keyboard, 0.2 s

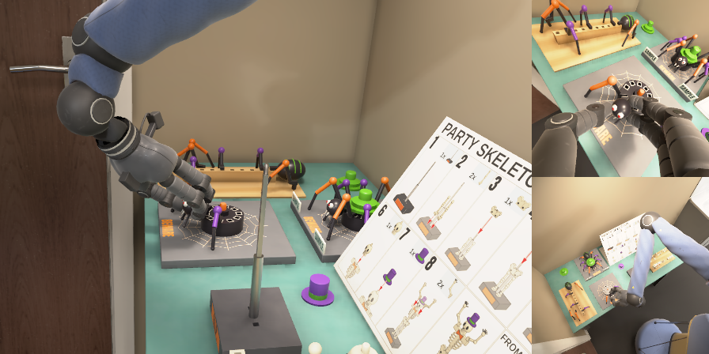R -102 410 871, 49 73 47, 84 -24 -49, 22, tips 0 -24 176, 15 22 178, -15 20 178. Base. Camera 1276, 3 37 93, 100 -8 0

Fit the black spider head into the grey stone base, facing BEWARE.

> f4 x15
